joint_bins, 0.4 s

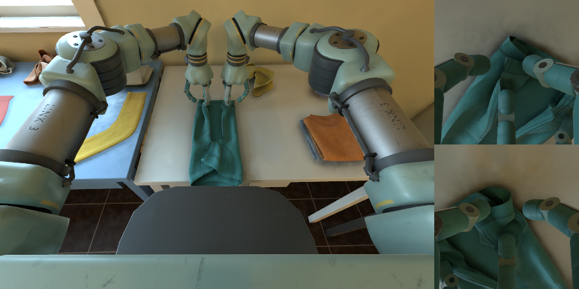R joints 95 6 -105 51 -107 98 -17, 634 -61 839, 0 0 -100, -86 -51 0, 36, tips 0 -26 147, 22 13 146, -22 13 147. L joints 95 6 -104 51 -109 99 -17, 633 60 839, 0 0 -100, 87 -49 0, 35, tips 0 26 147, 22 -13 147, -22 -13 147. Torso joints 261. Base. Head 0 54. Camera 100 0 1286, 58 0 -82, 0 -100 0

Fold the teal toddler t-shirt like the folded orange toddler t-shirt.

123 127 128 127 127 123 130 65 128 128 128 128 128 128 128 128 128 123 127 128 126 127 123 129 64 128 128 128 128 128 128 128 128 128 128 128 128 128 128 128
